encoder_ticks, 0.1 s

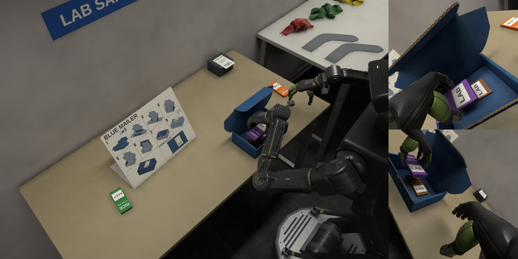R joints 20 63 -19 130 54 -72 27, 423 -257 974, 6 3 -100, 94 34 6, 81, tips 15 -1 124, 21 95 125, 4 95 125, -12 95 121, -28 96 107. L joints 47 12 -52 108 18 -101 50, 482 6 954, -1 1 -100, -99 12 1, 53, tips 15 -13 124, 21 -80 125, 4 -81 125, -12 -80 122, -27 -77 109. Torso joints 456. Base. Camera -39 952 2186, 47 -45 -76, -75 -66 -7
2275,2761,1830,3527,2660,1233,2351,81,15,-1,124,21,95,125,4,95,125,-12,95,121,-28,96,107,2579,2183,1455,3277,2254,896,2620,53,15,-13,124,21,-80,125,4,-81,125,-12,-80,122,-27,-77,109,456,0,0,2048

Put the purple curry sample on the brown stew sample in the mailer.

2274,2760,1829,3527,2658,1234,2352,81,15,-1,124,21,96,125,4,95,125,-12,96,121,-27,96,107,2594,2159,1393,3209,2244,954,2664,38,14,-34,121,21,-69,124,4,-74,124,-13,-77,121,-27,-77,109,457,0,0,2048
